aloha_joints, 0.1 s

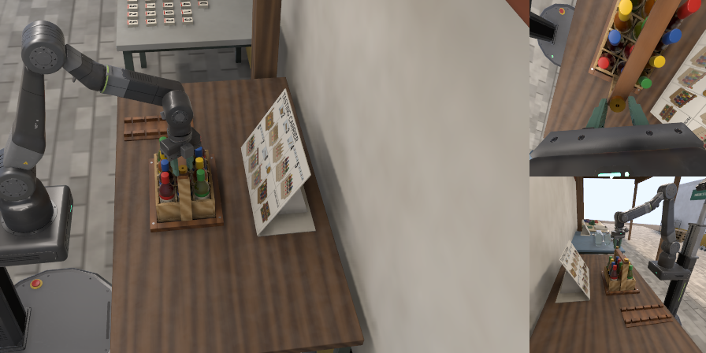R joints -7 29 85 0 65 66, 539 -9 246, 0 0 -100, 86 50 0, 37. Torso joints 484. Base. Camera 547 -1295 1500, 13 69 -71, 99 -15 4
[-0.116, 0.509, 1.489, 0.004, 1.142, 1.158, 0.34, 0.484, 0.000, 0.000, 0.000]

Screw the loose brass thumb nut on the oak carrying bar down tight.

[-0.116, 0.506, 1.492, 0.005, 1.136, 0.687, 0.34, 0.484, 0.000, 0.000, 0.000]
